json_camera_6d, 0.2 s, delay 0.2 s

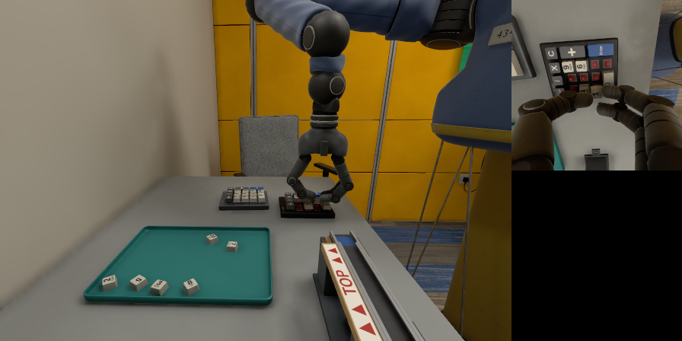R 153 72 589, 1 96 29, 99 4 -16, 8, tips 0 -17 159, 15 16 161, -15 11 158. Base. Camera 286, -1 -96 -29
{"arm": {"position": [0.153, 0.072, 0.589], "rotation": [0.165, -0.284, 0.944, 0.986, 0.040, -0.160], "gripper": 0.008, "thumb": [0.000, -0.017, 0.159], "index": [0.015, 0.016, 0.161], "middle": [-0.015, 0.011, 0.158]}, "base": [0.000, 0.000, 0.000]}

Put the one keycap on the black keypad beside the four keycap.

{"arm": {"position": [0.153, 0.081, 0.591], "rotation": [0.168, -0.287, 0.943, 0.986, 0.040, -0.164], "gripper": 0.015, "thumb": [0.000, -0.021, 0.158], "index": [0.015, 0.020, 0.161], "middle": [-0.015, 0.015, 0.158]}, "base": [0.000, 0.000, 0.000]}
